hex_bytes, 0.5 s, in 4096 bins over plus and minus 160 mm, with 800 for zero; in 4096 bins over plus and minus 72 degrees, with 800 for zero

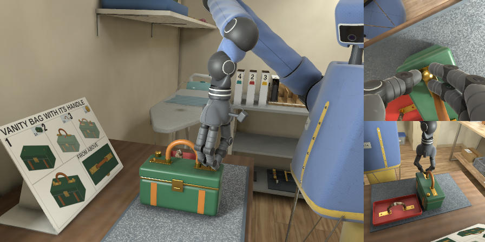R 108 332 790, 0 100 -1, -66 0 -75, 10, tips 0 -16 176, 15 16 177, -15 16 177. Camera 496, 1 27 96, 100 -5 0

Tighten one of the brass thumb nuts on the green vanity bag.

7F18017FF8047FD607E188007E180080080E7FF80080E7FF
